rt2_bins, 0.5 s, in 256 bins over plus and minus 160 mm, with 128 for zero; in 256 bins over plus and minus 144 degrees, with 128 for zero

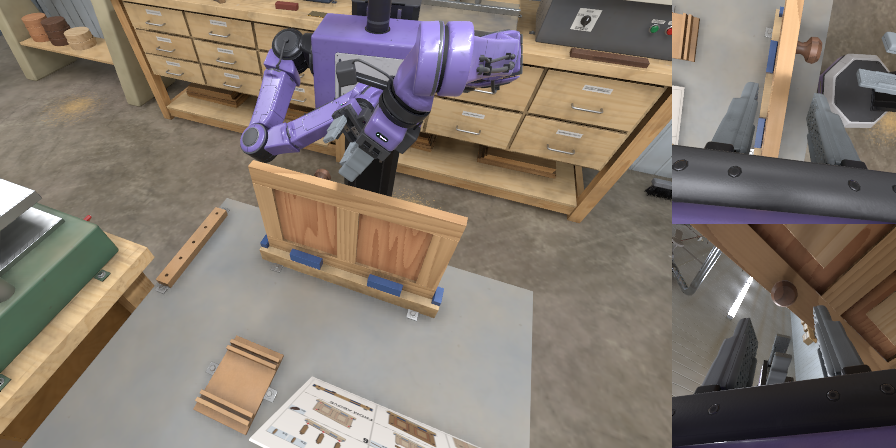R 465 -7 296, 99 -13 0, 8 59 -80, 52. L 601 52 384, -6 -47 -88, -99 13 0, 46. Base. Camera 1030 128 752, -61 -16 -78, -24 97 -1

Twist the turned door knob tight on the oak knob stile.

1 128 128 128 128 128 128 113 128 128 128 128 128 128 131 128 128 128
